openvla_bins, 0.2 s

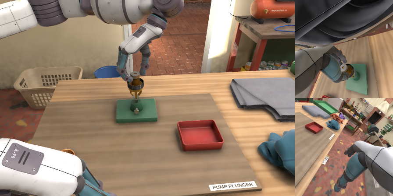R -134 182 373, 0 81 58, 100 -2 3, 119, tips 21 -14 152, 30 130 154, 6 130 155. L -42 -85 799, 0 82 57, 83 -33 46, 36, tips 21 -29 153, 34 -86 155, 9 -86 154. Camera 581, 0 -81 -58

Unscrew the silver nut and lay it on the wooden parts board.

128 128 128 128 128 128 255 128 128 128 128 128 128 128 128 128 128 128 129 129 162 153 78 128 128 128 128 128 128 128 128 128
